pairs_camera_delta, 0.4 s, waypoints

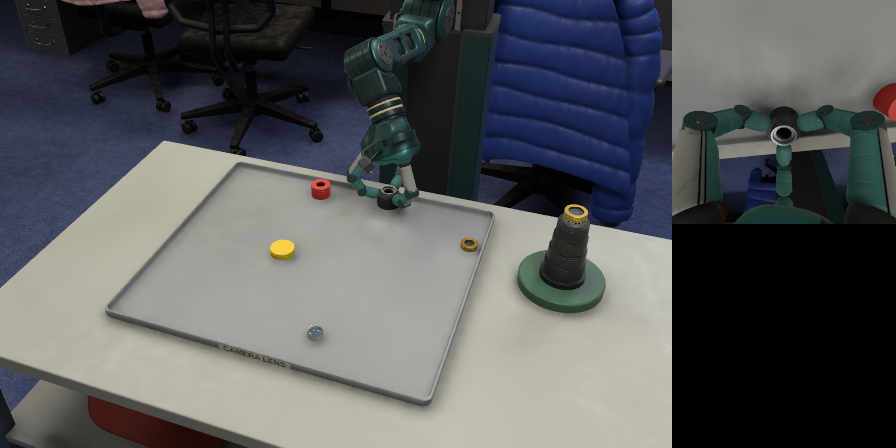R 94 -47 1287, 2 80 60, -52 -51 69, 34, tips 0 -25 135, 22 13 135, -22 13 135. Base. Camera 755, -1 -80 -60

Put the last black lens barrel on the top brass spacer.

position x=+5 y=-11 z=-17 rotation rx=-0.2 ry=-0.1 rz=-0.3 grip=-15 thumb thumb_x=+0 thumb_y=+6 thumb_z=-3 index index_x=-9 index_y=-5 index_z=-5 middle middle_x=+10 middle_y=-5 middle_z=-6 | base forward=+0 left=+0 turn_left=+0.0
